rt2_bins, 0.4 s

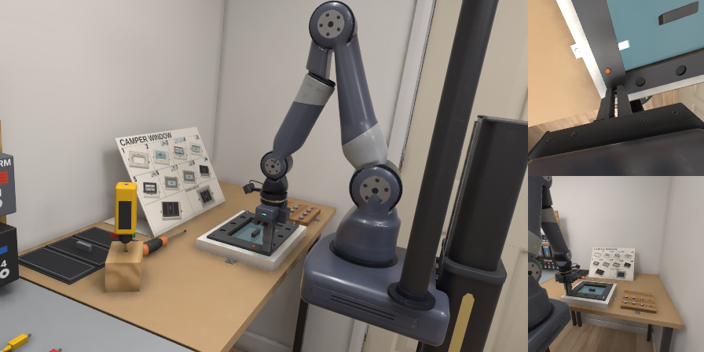R 297 26 51, -1 0 -100, 1 -100 0, 8. Base. Camera -28 899 481, 37 -90 -25, -91 -40 11

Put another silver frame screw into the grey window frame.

0 128 128 128 128 128 128 209 128 128 128
